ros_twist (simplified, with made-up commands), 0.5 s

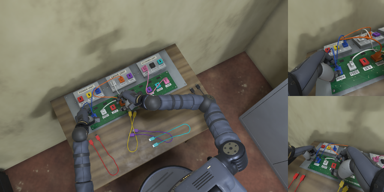R 591 -36 156, 12 55 -83, 98 -21 1, 14, tips 15 27 124, 15 67 125, 7 44 75, -10 41 66, -22 39 60. L 672 92 47, -5 -42 -91, -98 17 -2, 3, tips 16 -34 124, 16 -59 125, 6 -45 62, -11 -42 56, -22 -42 51. Base. Camera 195 187 1489, 25 -25 -94, -65 -76 3

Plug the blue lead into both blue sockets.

right_twist: {linear: {x: -0.004, y: 0.004, z: 0.000}, angular: {x: -0.08, y: 0.00, z: 0.11}}
right_gripper: {position: 0.013}
right_thumb: {thumb_x: 0.000, thumb_y: 0.000, thumb_z: 0.000}
right_index: {index_x: 0.000, index_y: 0.000, index_z: 0.000}
right_middle: {middle_x: 0.000, middle_y: 0.000, middle_z: 0.000}
right_ring: {ring_x: 0.000, ring_y: 0.000, ring_z: 0.000}
right_little: {little_x: 0.000, little_y: 0.000, little_z: 0.000}
left_twist: {linear: {x: 0.004, y: -0.002, z: 0.022}, angular: {x: 0.00, y: 0.00, z: 0.00}}
left_gripper: {position: 0.000}
left_thumb: {thumb_x: -0.006, thumb_y: 0.067, thumb_z: 0.032}
left_index: {index_x: -0.013, index_y: -0.068, index_z: 0.038}
left_middle: {middle_x: 0.000, middle_y: 0.000, middle_z: 0.000}
left_ring: {ring_x: 0.000, ring_y: 0.000, ring_z: 0.000}
left_little: {little_x: 0.000, little_y: 0.000, little_z: 0.000}
cmd_vel: {linear: {x: 0.000, y: 0.000}, angular: {z: 0.000}}
